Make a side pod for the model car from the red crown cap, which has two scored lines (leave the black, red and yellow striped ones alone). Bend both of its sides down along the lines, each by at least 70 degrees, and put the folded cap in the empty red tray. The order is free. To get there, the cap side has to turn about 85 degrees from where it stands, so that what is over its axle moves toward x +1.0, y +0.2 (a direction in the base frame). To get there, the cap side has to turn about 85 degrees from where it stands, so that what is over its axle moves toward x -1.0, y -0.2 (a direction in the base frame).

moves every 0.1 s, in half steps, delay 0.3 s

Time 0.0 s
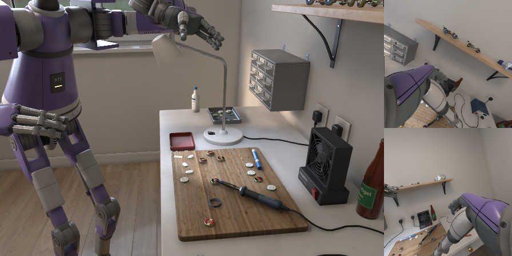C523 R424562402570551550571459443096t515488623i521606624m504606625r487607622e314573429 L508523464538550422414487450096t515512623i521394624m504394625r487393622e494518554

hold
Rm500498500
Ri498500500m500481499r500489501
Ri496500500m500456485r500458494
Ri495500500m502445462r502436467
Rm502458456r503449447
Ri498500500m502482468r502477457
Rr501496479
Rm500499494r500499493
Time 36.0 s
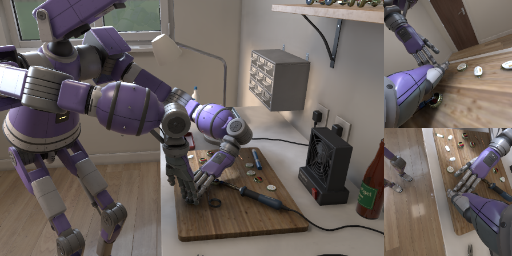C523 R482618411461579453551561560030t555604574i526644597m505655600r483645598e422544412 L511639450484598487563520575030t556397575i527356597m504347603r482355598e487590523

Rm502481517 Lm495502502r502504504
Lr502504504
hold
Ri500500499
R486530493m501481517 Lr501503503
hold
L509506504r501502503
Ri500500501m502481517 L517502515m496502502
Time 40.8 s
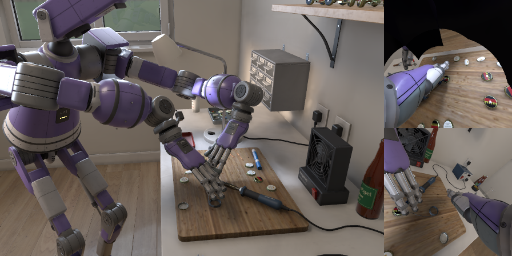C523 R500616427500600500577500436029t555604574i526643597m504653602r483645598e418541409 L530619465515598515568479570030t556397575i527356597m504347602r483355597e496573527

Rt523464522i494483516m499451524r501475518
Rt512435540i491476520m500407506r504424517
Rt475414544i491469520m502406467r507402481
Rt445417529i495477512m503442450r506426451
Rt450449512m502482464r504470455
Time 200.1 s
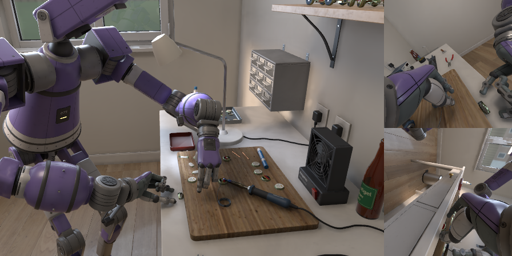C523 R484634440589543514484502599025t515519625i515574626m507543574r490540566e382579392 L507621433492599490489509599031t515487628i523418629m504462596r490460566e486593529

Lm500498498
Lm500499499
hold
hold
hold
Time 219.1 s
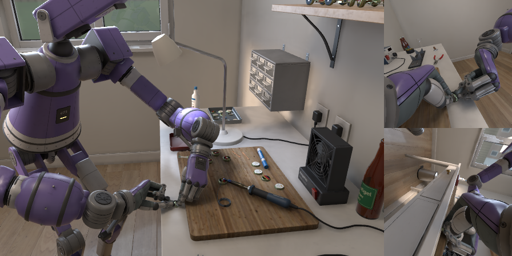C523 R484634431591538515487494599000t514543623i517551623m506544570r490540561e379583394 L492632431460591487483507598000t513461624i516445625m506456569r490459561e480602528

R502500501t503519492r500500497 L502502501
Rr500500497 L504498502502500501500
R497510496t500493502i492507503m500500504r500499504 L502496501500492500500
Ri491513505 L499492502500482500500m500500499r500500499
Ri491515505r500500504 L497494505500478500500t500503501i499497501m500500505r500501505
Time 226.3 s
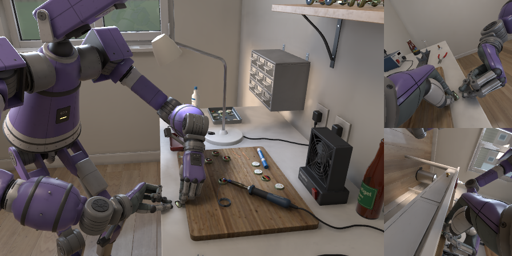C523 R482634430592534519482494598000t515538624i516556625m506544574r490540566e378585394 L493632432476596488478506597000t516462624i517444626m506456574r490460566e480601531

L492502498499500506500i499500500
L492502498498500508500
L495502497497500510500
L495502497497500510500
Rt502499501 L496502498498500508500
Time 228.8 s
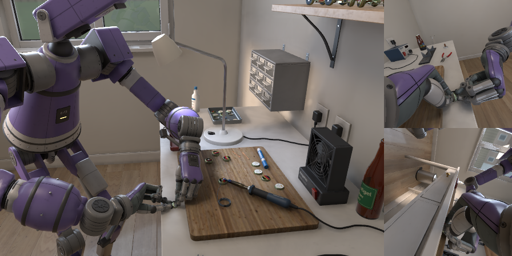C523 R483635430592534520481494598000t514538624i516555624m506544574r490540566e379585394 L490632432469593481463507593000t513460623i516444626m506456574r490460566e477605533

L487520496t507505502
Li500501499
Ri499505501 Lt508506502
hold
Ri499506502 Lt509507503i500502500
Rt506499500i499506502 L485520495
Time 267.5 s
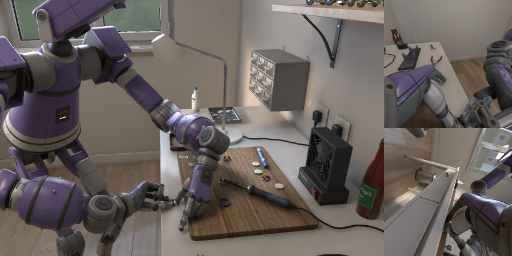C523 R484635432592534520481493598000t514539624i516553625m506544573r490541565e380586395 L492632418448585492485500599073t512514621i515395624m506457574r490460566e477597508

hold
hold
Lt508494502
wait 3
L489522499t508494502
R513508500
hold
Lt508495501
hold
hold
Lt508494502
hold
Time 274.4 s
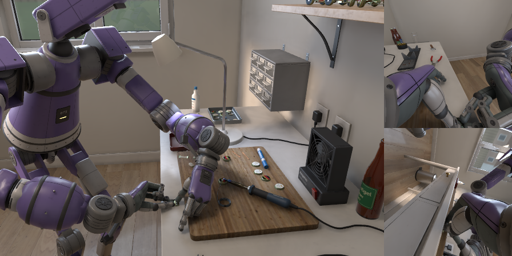C523 R484635432592534520481493598000t514539624i517553625m506544573r490541565e380586395 L492632418448585493485499599072t512513621i515395624m506457574r490460566e477597508

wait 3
R511506501 L493518497496496503500
R509506500 L495514497497498501500
R506504501 L496510498497500501500
R504502500 L498506499499500502500
R502502501 L501502498500500500500t506497501
R498500499 L503498499500500500500t502489504i500508502
R496498500 L503496499500500500500t498484503i500514502
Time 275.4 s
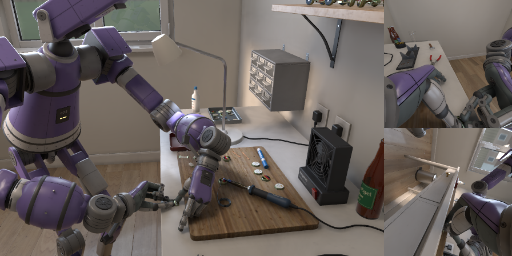C523 R484634432592534520481494598000t514539624i517553625m506544573r490541565e380586395 L492633418447585496488497599069t517510622i515395624m506457574r490460566e477596506

R494494499 L503494499t497482502i500516501
R487492498 L501492498t497489500i499511500
R482490496t500499500i499502500m500500501r500499501 L502490501t499493499i500510499
R474490494i500502500 L501492503t499493499i499511500
R468488493i500501500 L499494506501498498500t500491500i500510500
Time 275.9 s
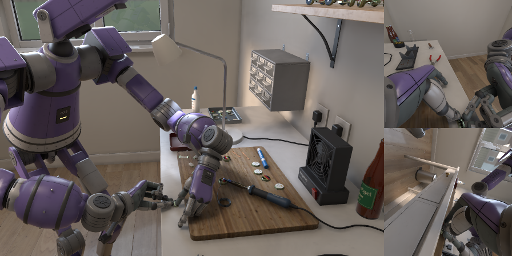C523 R482633432592534519482494598000t515539624i516554626m506544573r490541565e378585394 L492631418447585497488497599043t516493625i515412626m506457574r490460566e478595506

R464488492 L497496510500496496500t500490499i500510499m501500499r500500499
R464486492 L498496514501496494500t500501500i500502500m500499500
R468488493 L497498521501496494500t500501500i500501500
R473490496 L494498522500496491500t500501500i500498500m500500501e506514538
L495500524500494491500t500498500r500500501
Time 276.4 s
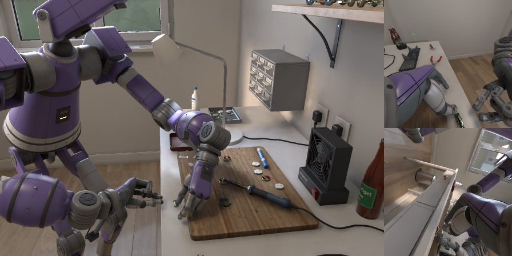C523 R474630430592534519482494598000t515538624i516556626m506544574r490540566e369582391 L492630420450586496486497599026t515482624i515426625m506457574r490460566e478597510

R496500498 L494498526500494491500
L492498525500494491500
L493500523500494491500
L495500524503494490500
L495502524502496492500
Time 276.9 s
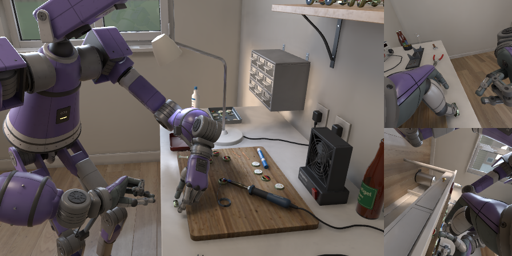C523 R470629429592534519482494598000t515538624i516556626m506544574r490540566e365581390 L491629426458590493480499598028t515483624i515424625m506457575r490460566e479601520

L495502520499496493500
L495502515501496494500
L497502512500498496500
R500500500 L498504508501498498500
L500502504501500498500
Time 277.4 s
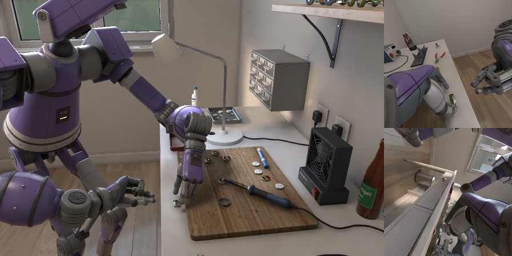C523 R470629429592534519482494598000t515538624i516556626m506544574r490540566e366581390 L490629432466594492476500597027t515483624i515424625m506457575r490460566e478603527

hold
L500500500500500500500
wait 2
L500506496498506504500
L499510493497510507500
L499510493496510509500
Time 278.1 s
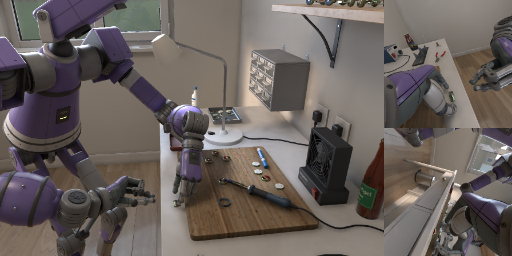C523 R470629429592534519482494598000t515538624i516556626m506544574r490540566e366581390 L490630433466594492475500597027t515483624i515424625m506457575r490460566e478604529

L499510493496510509500t500498500i500502500
L498512495t500497500m500500499r500500499
L498510499t500492499i500507500m500500497r500500497
L497508501t500499500i500500501m500499500r500500499
L499506502t500496500i501504500m500499500
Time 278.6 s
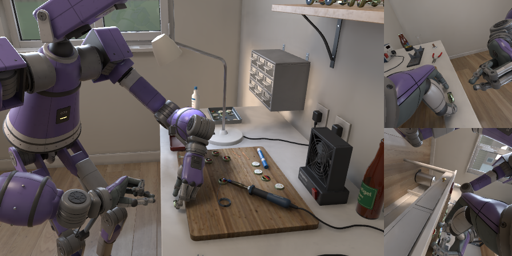C523 R470629429592534519482494598000t515538624i516556626m506544574r490540566e366581390 L489632431460591492483502599025t515481624i515425625m506457574r490460566e478604526

Lt499503500i500498500m500500502r500500502
Lt499500501i499503500
L498506499t499497500i499504500
hold
L499506502500502500500t499495500i500505500
Li500505500
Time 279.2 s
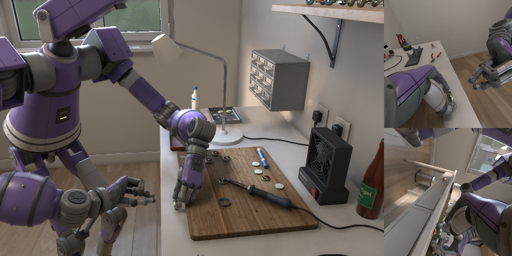C523 R470629429592534519482494598000t515538624i516556626m506544574r490540566e366581390 L489633432460591492483501599021t516478624i515428625m506457574r490460566e477604526

Li500505500
Lt499494500i500505500
Lt499499500i500501500
L498508499t499494499i501504499m500500499r500500499
Lt499491498i501507498m500500497r500500497
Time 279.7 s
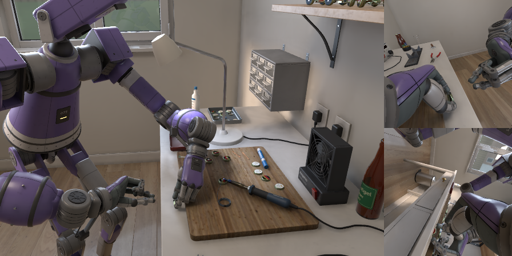C523 R470629429592534519482494598000t515538624i516556626m506544574r490540566e366581390 L489633432460591492484501599015t516476625i515435626m506457574r490460566e478604526

hold
Lt499490498m500500497r500500497
L498506499t499491498i500505499m500500497r500500497
L500504500m500500497
L499500502i501504499m500500497r500499498
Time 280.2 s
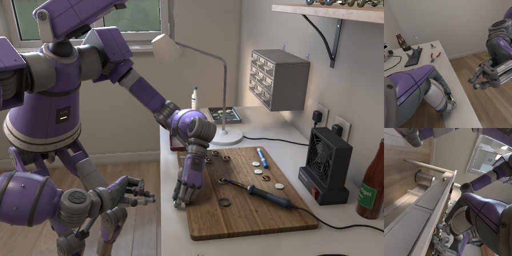C523 R470629429592534519482494598000t515538624i516556626m506544574r490540566e366581390 L489633432460591492484501599012t516475625i516438625m506457572r490460564e478604526

L499494502t500495499i501505499m500500497r500499498
L500486500t500495499i501506498m500500497r500499498
L500476500t500497499i500503499m500500497r500499497
L500474500t500499500i500500499m500499498
L500484500m500499500r500500499
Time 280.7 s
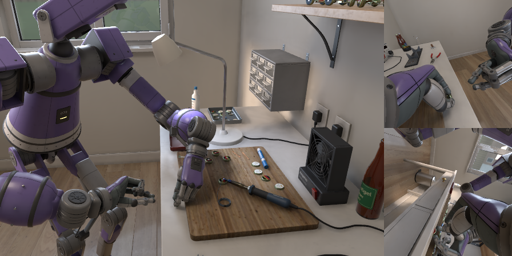C523 R470629429592534519482494598000t515538624i516556626m506544574r490540566e366581390 L489631432460591492484501599005t516469623i516442624m507456567r490459560e478603526

Lm500500501r500500501
Li500501500
hold
Rt500497500i499503500 L500498500m500500501
R496498500t501491500i499509500 L499490506500498500500
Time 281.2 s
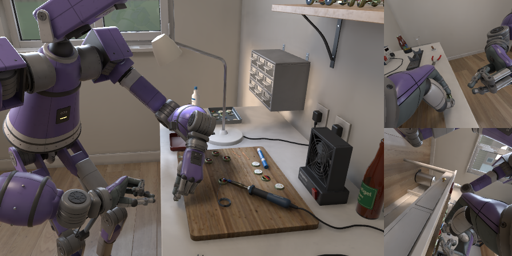C523 R470629429592534519482494598000t515538624i516556626m506544574r490540566e366581390 L489628432460591492484501599005t516469624i516441624m507456566r490458558e479602526

R492496498t500486500i499514500 L500484513
R486492498t500483500i499517500 L500484527500498500500
R482488496t500482500i500518500e484482492 L501488540500496500500
R478484496t500482500i500518500 L501492554500494500500
R473484496t500481500i500518500 L501496563500492500500
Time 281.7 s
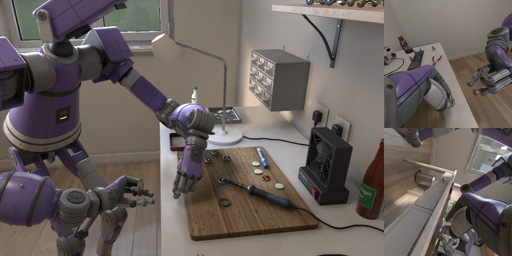C523 R468628429592534520482494598016t515525624i515569626m506544574r490540566e364580390 L489625435460591492483502598005t516469624i516441624m507456567r490458559e479602529

R471484495t500481500i500518500 L501496572502492501500
R474484494t500482499i500516499 L501496582502492501500
R476484495t500486499i500513498 L500496589499492502500
R479486497 L502498594499490502500i500502500
R484490497 L500498598500490500500t500497499i500503499m500500499
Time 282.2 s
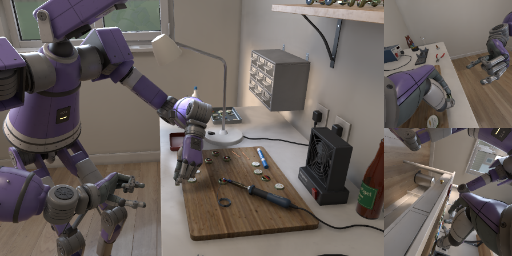C523 R462624428592534519482494598055t515499624i515595626m506544574r490540566e357575388 L489623450461591489476501597005t516469624i516441624m507456567r490458559e478603547

R490494497 L499498604502488501500t500496499i500504499m500500498r500500499
Rt500499500 L501498605502488501500t500495498i501505498m500500497r500499498
L503500606501490503500t500493498i501506498m500499498
L501500605499490502500i501507498m500499498r500499498
L498502606500488500500e441452591
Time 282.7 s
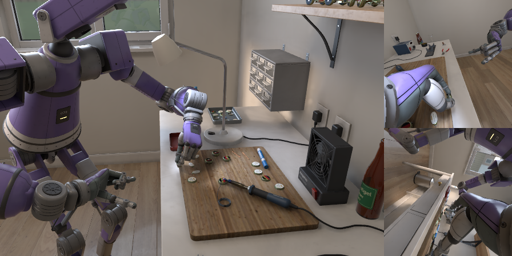C523 R458621427592534519482494598071t515488623i515605624m506544574r490540566e353573388 L489622476462591485466502594005t515469624i516441624m507456565r490458558e471597575

L499502599502490501500t501493498e431474569
R498500499 L500504598502490501500e425494551
L501506591502490501500
L500506589502490501500
L500506578502492501500
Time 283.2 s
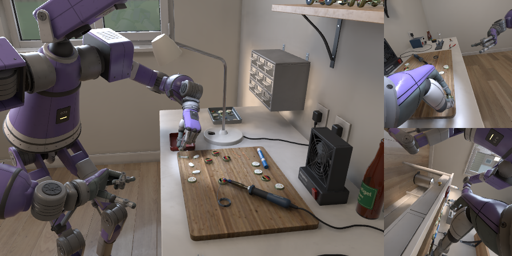C523 R458621427592534520482494598072t515488623i515605624m506544574r490540566e353573388 L490622506464591480456502590006t515469623i516441624m507455563r490457556e455588597

L501508567501494503500
L501508558501494503500
L500510547502494501500
L500514533t501495499i501505498
L499516520500498500500t500498500i500502500
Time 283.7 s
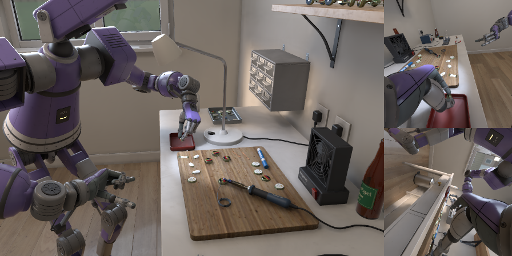C523 R458621427592534520482494598072t515488623i515605624m506544574r490540566e353573388 L490623524465591478450502587006t515469623i516441624m507455563r490457556e438590602

L500512509t500499500i500501500m500501501r500501501
Lm500501502r500501502
Lm500501503r500501503
L500500500
L500502500
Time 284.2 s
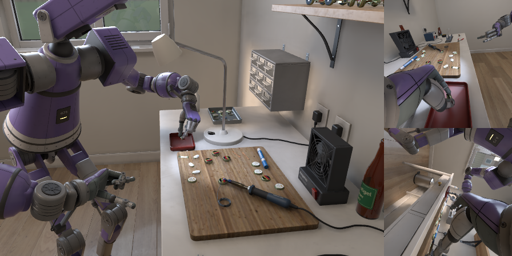C523 R458621427592534519482494598072t515488623i515605624m506544574r490540566e353573388 L490626530466591477448502585005t515469624i516441625m507456564r490457557e434591603

L498508499
L496516498
L496518498
L497516501
L499514502
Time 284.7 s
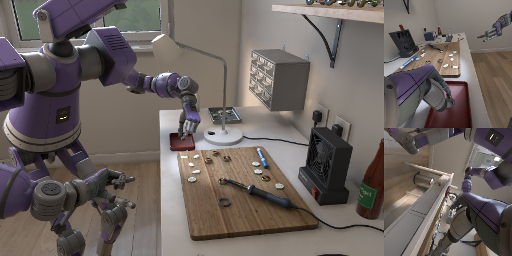C523 R458621427592534519482494598072t515488623i515605624m506544574r490540566e353573388 L490628530466591477448501585005t515469624i516441625m507456566r490458559e434591602

L498512499
L498508499
Li500501499
Lt500498499i500502499
L498506499t500497499i501504498m500499499r500500499
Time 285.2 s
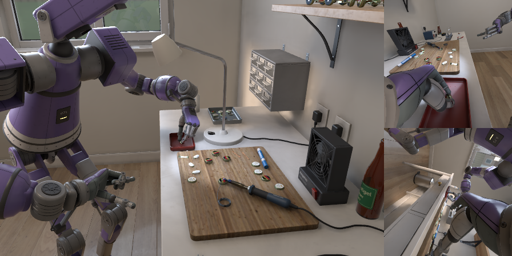C523 R458621427592534519482494598072t515488623i515605624m506544574r490540566e353573388 L489631530466591477448502585005t515469624i516441625m507456566r490458559e433592602

Lt500496499i501505499m500499498r500500498
Lt500494499i501506498r500499498
Lm500500498
Lt500499500i500500499m500501501r500500501
Lt499509501i499489501m499502504r500502506
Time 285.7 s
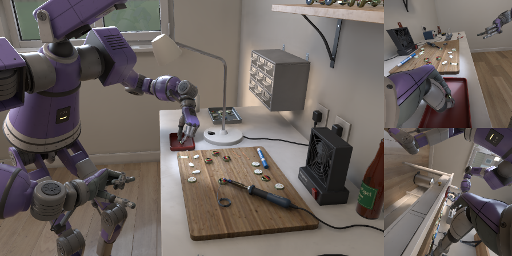C523 R458621427592534519482494598072t515488623i515605624m506544574r490540566e353573388 L489631530466591477448502585005t516469623i516441625m507455564r490458557e433592602

Lt499516501i499482501m499501509r500502507
Lt499517501i499481501
L500502500t499513500r500501504
Lt499509500i500496500m500500503
hold
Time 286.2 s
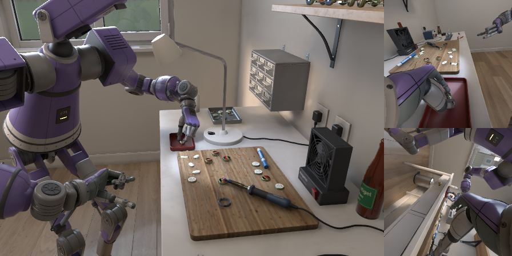C523 R458621427592534519482494598072t515488623i515605624m506544574r490540566e353573388 L489632530466591478448501585024t516480624i515425625m506457572r490459563e433592602

Lt499504500i500501500
L500496500t498503500
L500492500t498502500
L500484500t499498500
L499474502t501501500i500496500
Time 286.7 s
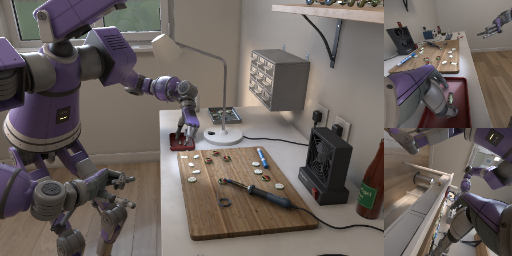C523 R458621427592534519482494598072t515488623i515605624m506544574r490540566e353573388 L489632530466591478448501585033t516487624i515421625m506457574r490460566e433592602

L496462503t501506500i500490500
L494454504t501512500i500485500
L488448507t500516500i500483500
L483446512t500518499i500483499
L478450514t500513499i500488498
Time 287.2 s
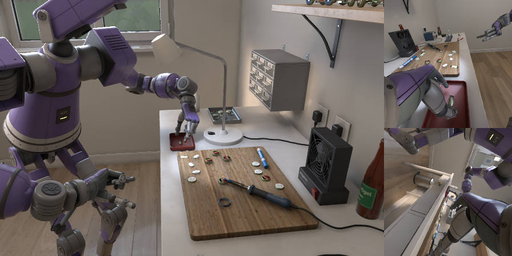C523 R458621427592534519482494598072t515488623i515605624m506544574r490540566e353573388 L488623531466591477448502585044t515494624i515412625m506457574r490460566e433590603

L477458516
L478468514
L483480512
L490490506
hold
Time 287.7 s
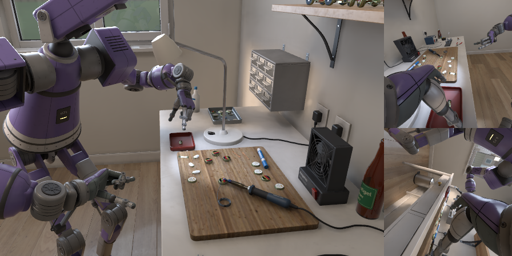C523 R458621427592534519482494598072t515488623i515605624m506544574r490540566e353573388 L483612534466591477448502585071t515512623i515394624m506457574r490460566e429588605

hold
hold
hold
L500500500
hold
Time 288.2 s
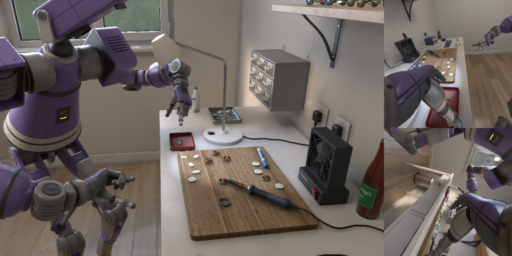C523 R458621427592534519482494598072t515488623i515605624m506544574r490540566e353573388 L482610535466591477448501585071t515512623i515394624m506457574r490460566e428588605

hold
hold
hold
hold
hold
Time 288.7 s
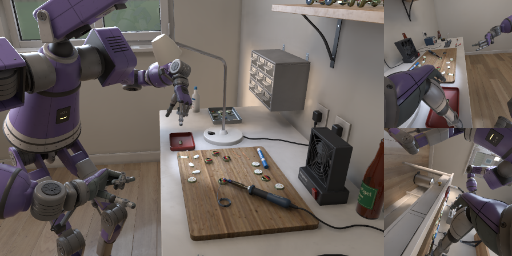C523 R458621427592534519482494598072t515488623i515605624m506544574r490540566e353573388 L482610535466591477448501585071t515512623i515394624m506457574r490460566e428588605

done
